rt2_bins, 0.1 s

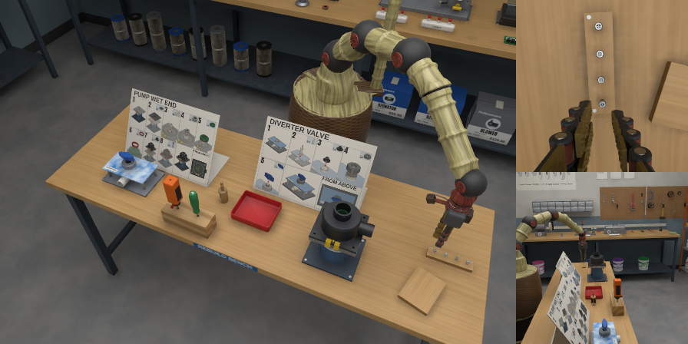R 705 314 95, 0 -1 -100, 92 -39 0, 22. Base. Camera 1516 -243 1259, -69 -4 -72, -4 100 -2

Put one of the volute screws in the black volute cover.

0 128 129 123 128 128 128 212 128 128 128
